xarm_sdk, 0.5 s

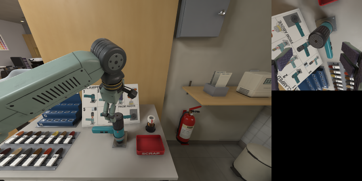R 596 24 1074, 39 2 -92, -84 41 -35, 101. Camera 247 -14 1317, 90 -13 -42, -15 -99 0
arm.set_servo_cartesian([596.3, 23.5, 1073.5, -159.2, 10.3, -111.8])
arm.set_gripper_position(716)

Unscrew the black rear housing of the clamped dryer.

arm.set_servo_cartesian([627.1, 25.0, 1029.3, -176.1, 2.8, -126.3])
arm.set_gripper_position(617)
